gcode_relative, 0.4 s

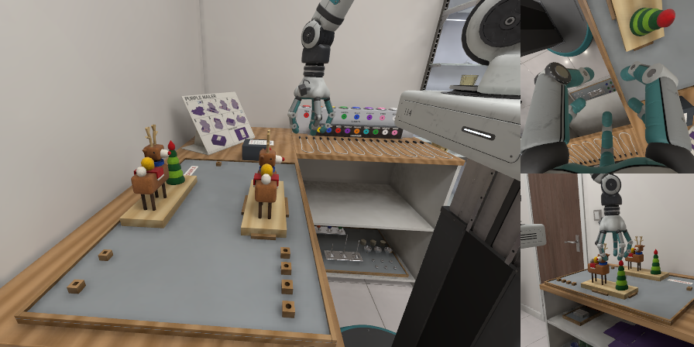R 331 -295 1092, 0 0 -100, 23 -97 0, 71, tips 0 -44 147, 42 -14 147, 26 35 147, -26 35 147, -42 -14 147. Base. Camera 441 468 1249, 4 -92 -39, -100 -6 3

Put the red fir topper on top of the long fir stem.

M2
